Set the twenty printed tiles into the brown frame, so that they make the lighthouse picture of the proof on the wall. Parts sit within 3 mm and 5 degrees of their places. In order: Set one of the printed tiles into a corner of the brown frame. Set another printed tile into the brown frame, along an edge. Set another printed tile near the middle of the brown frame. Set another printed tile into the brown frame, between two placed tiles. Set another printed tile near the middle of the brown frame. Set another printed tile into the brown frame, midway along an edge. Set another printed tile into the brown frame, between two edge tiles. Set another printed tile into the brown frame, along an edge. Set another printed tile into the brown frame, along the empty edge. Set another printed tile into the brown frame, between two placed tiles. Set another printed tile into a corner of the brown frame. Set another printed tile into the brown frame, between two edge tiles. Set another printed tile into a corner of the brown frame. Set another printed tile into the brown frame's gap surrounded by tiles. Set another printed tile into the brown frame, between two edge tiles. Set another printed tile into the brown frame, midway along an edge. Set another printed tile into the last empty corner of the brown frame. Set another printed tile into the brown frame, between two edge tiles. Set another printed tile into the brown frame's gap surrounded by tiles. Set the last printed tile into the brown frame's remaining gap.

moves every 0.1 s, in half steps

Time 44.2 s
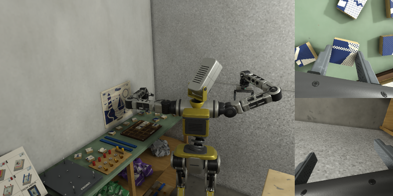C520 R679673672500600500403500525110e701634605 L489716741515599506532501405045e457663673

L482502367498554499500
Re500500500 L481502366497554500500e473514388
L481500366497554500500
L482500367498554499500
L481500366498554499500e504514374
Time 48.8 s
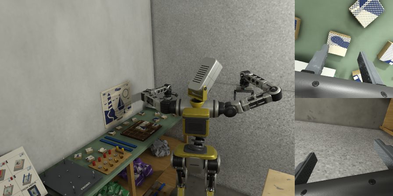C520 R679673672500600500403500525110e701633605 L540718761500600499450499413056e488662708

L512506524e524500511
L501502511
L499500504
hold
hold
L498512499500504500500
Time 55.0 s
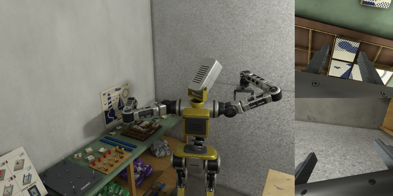C520 R679673672500600500403500525110e701634605 L458718688500600500555500584056e457665616

L437484466502480504500
L415494449502472504500
L404500438502466504500e522504459
L399500431502464504500e521508463
L401500428502464504500e518504471
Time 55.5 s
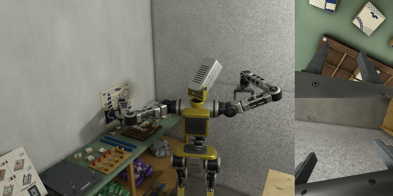C520 R679673672500600500403500525110e701633605 L435716674497600501531500595056e462666605

L405500423501464506500
L409500421499464507500
L412500418499464507500e509496485
L414500415501464506500e507502491
L416500412501464506500e506502492
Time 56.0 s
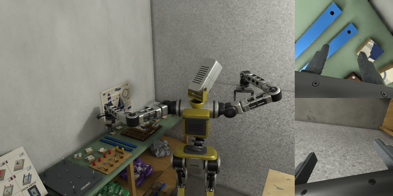C520 R679673672500600500403500525110e701634605 L411716652492600500497500600056e465666600

L421502410498464506500e501494498
L426502407498464506500e494498505
L427498405498464506500e491494511
L429500402498464506500e491496515
L435504401498464506500e484500523
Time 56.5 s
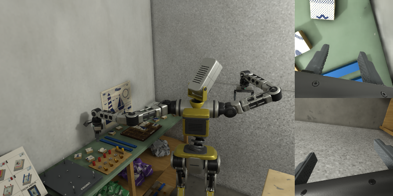C520 R679673672500600500403500525110e701634605 L390716626488599496463500593056e464664602

L446506413496470505500
L457508431498476503500
L473506456498484503500
L486504479
L493500492499498502500
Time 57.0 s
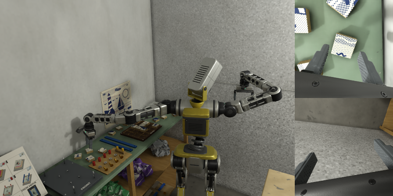C520 R679673672500600500403500525110e701634605 L381718609487599492446500584056e460664608

L497500500
hold
hold
L500512500500506500500
L498524499500512500500
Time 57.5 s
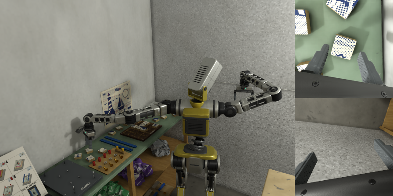C520 R679673672500600500403500525110e701634605 L381719609487599492447500585056e460665609

L498532499500512500500
L497534500
L500524500
L499514502500502500479
L500506500
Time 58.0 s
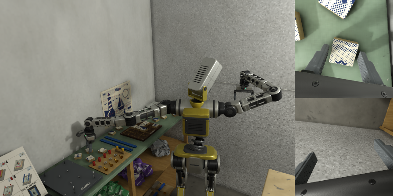C520 R679673672500600500403500525110e701634605 L380725609487599493451500587056e460668609

L500504500500500500500
hold
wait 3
L500494500
L502482501
L503462505
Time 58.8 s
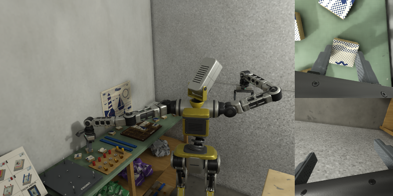C520 R679673672500600500403500525110e701634605 L380724609487599492452500588045e460668609

L508450516
L520460543
L533480571
L549494594e518504474
L562498606500502500500e514506478
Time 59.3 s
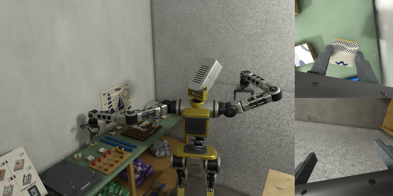C520 R679673672500600500403500525110e701634605 L387716623486599492452500588045e463664603

L571500611501510498500e507504488
L573500608501522498500e507502491
L577502603501546498500e507508491
L582502597501570498500e507508491
L585500592501586498500e504506495
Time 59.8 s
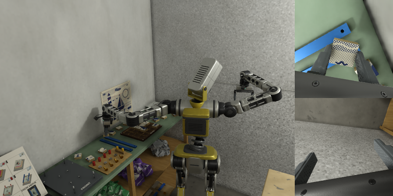C520 R679673672500600500403500525110e701633605 L407716652484599497483500598045e465665600

L588500589501596498500e501504498
L594502584500602500500e500502500
L597500578500604500500e499506502
L601498572501602498500e494506511
L604500568501602498500e491504515
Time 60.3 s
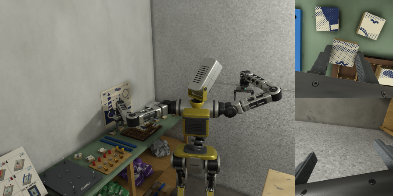C520 R679673672500600500403500525110e701633605 L433716673488599510569500573045e465666600

L609500562501602498500e488504519
L611500556501600498500e485508526
L615498551500600500500e480504532
L620500545500600500500e476500540
L624500539498600499500e472500552
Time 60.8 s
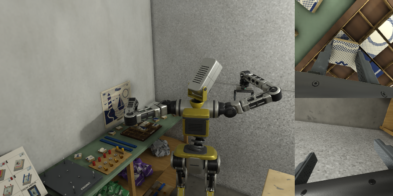C520 R679673672500600500403500525110e701634605 L464716688501599515599501486045e460667608

L623500535500600497500e471500563
L615500529501600498500e471500569
L601500520501600498500e477500576
L570500511500600500500e482502565
L538500507500600500500e487498549
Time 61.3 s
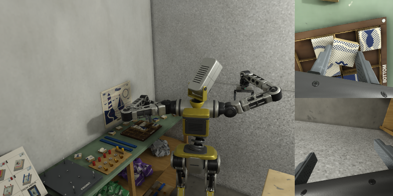C520 R679673672500600500403500525110e701633605 L492716695513599507546500411045e453666626

L514500501498600499500e492500539
L504500501498598499500
L499502502500594500500
L497502500500584500500
L498504499500562500500
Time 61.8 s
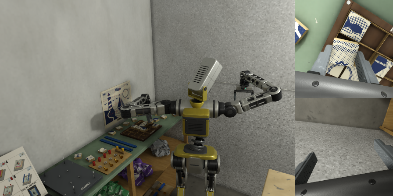C520 R679673672500600500403500525110e701634605 L494716695515599494467500406045e452665636

L500508500500540500500e499504514
L500506500500520500500
L500502500
hold
L500502500
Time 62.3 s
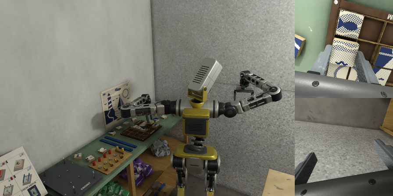C520 R679673672500600500403500525110e701634605 L494717695513599491444500417045e451666637

hold
hold
L500508500
L501516498
L501524498500502500500
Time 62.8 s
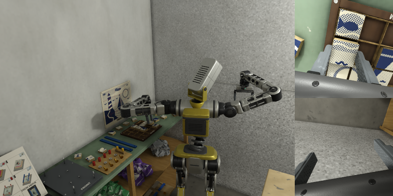C520 R679673672500600500403500525110e701634605 L494720695513599491444500417045e451665637

L501526498
L500518500
L500510500500500500511
L500506500
hold
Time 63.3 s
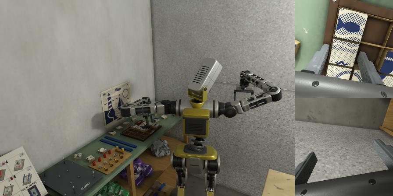C520 R679673672500600500403500525110e701634605 L494724695513599491443500418056e451665638

hold
L500498500
L500488500
L500472500
L502446501
L506424502
